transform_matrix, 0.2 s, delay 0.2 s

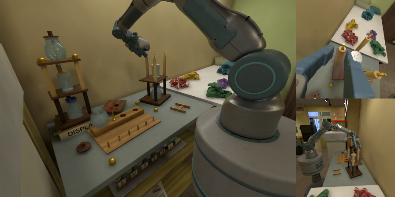R 719 121 345, 38 -67 -64, -87 -49 0, 34. Base. Camera -227 411 453, 87 -27 -41, -32 -95 -6
matrix: 0.314 -0.872 0.376 0.719 -0.560 -0.490 -0.668 0.121 0.767 -0.001 -0.642 0.345; gripper: 0.034
base: 0.000 0.000 0.000

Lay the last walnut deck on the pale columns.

matrix: 0.413 -0.787 0.458 0.703 -0.487 -0.616 -0.620 0.176 0.770 0.033 -0.637 0.288
